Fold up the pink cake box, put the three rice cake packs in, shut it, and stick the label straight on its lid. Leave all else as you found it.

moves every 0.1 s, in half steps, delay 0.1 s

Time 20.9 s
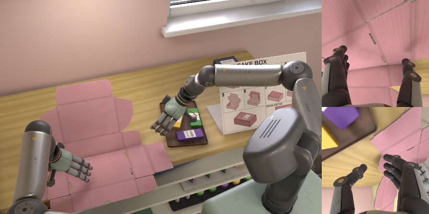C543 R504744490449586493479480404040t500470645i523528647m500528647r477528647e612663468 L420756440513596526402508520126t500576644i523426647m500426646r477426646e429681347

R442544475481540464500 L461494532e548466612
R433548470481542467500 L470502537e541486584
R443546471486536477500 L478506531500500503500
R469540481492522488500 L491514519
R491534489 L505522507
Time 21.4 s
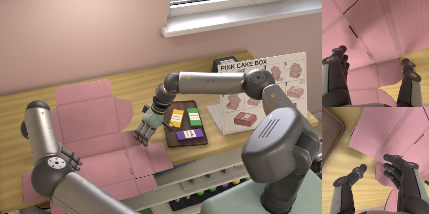C543 R490757484471595491445476420040t500470645i523528647m500528647r477528647e582667462 L410757447514598515403510523126t500576644i523425646m500426646r477426646e439673372

R504524496500502500500 L511522496
R504516493 L511516494
R501508487 L511510488
R500508479500498500500 L512504481
R501508474499496499500 L514500478500498500500
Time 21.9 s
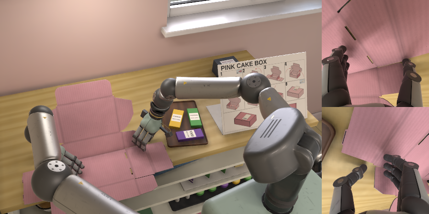C543 R490760482472596492443477421040t500470644i523528647m500528647r477528647e579671461 L412762446513598515403509523126t500577644i523425646m500426646r477426646e439676371

R503508476497496500500 L517500475499496499500t500499501
R503508479t500500501 L516500479
R503508481 L512498484t500498501
R502506486497498500500 L508496491
R501502490 L505492497500500500500t500497501
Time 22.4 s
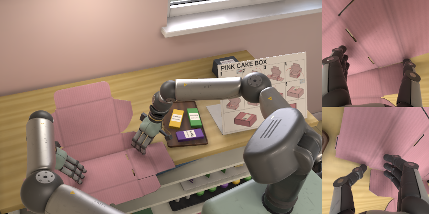C543 R490760478472596492444477420040t500470645i523528647m500528647r477528647e579670461 L415762441512598515403509521126t500578644i523425646m500426646r477426646e435675363

R502492491 L504482498t500497501
R504476490 L504472496500498500500t500498501
R512464465t500501500 L510474498501484501500t500501500
R522466424e532470507 L517488505502466504500t500501500
R530472388 L523496510502450507500
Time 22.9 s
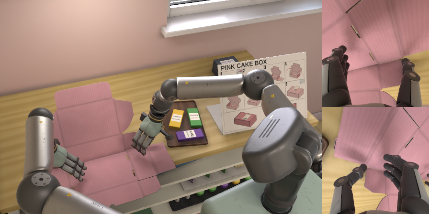C543 R491756472472596491445476420040t500470645i523528647m500528647r477528647e581667461 L416757441510598517401508512126t500576645i523425646m500426646r477426646e434674361

R534478368 L526500513503440508500
R530490358496506504500e520496507 L525502511506444508500
R524500355492518509500e510508506 L519504509505456507500
R517512363485538516500e509534514 L512506505502472504500
R510522380479558524500e507552517 L507510501
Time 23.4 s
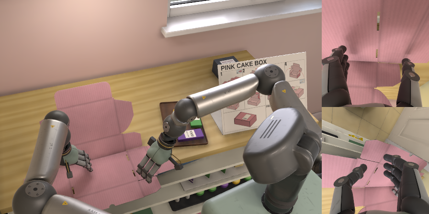C543 R497752435466594492438472427040t500470645i523528647m500528647r477528647e589663463 L421758444494597522406502467126t500576645i523425646m500426646r477426646e432676357

R504526396473570530500e497560513 L504512498500498500500
R500524406474574533500e476560503 L503512497
R499524414475574531500e451556489 L503512497
R496528419476572530500e420558469 L503512497
R497524431479564527500e408556456 L503508497
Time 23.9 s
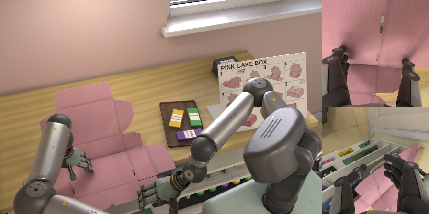C543 R496759410440580504421441486040t500470645i523528647m500528647r477528647e584678464 L421762444494597522407502464126t500576645i523425646m500426646r477426646e432678357

R498516445484552524500e406540443
R498508466490534518500e433520454
R499504486 Li500501501
R503500500499504501500 L503500500
Li500502501
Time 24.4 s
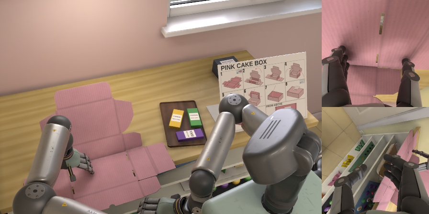C543 R495763400432571518431429517040t500470645i523528647m500528647r477528647e564686454 L421762443494597522407502464126t500576645i523425646m500426646r477426646e432678357

hold
R499508499501500501500t500497500i500504500m500504500r500504500 L503502497
R493522502504500501500t500493500i500507500m500507500r500507500 L503504497t500499500
R488540508509500502500t500490500i500510500m500510500r500510500 L503506497t500499499
R481558513510500504500t500488500i500511500m500511500r500511500e509564505 L504510496i500502501
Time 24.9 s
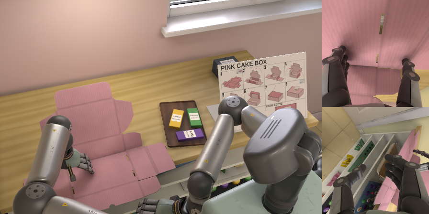C543 R494766400431570519432429516047t500467645i523532647m500532647r477532647e564688453 L421763443494597522407502464126t500576645i523425646m500426646r477426646e432678357

R475564516512498505500t500488500i500512500m500512500r500512500e517566507 L505512494
R476558521515498508500t500487500i500512500m500512500r500512500e506532500 L504516493i500503501
R475548528520500510500t500487500i500512500m500512500r500512500e487504488 L504518493t500499501
R471538536525500511500t500488500i500511500m500511500r500511500e481494486 Li500504501
R471528541526500510500e476486484 L502520491i500504502
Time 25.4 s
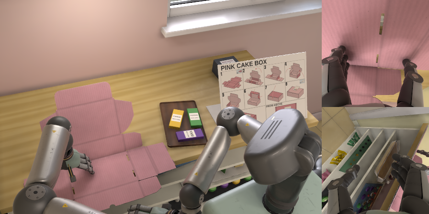C543 R486782406427562529436423504081t500450646i523549647m500549647r477549647e563699452 L421763443494597523407503464126t500577643i523424646m500426646r477426646e432679356

R476518540523500510500e475480480
R482506529517500507500e482486487 Lt500498501
R492496515e501498501 Lt500498502i500505502
R499486504e512502511
R501476501e515500513
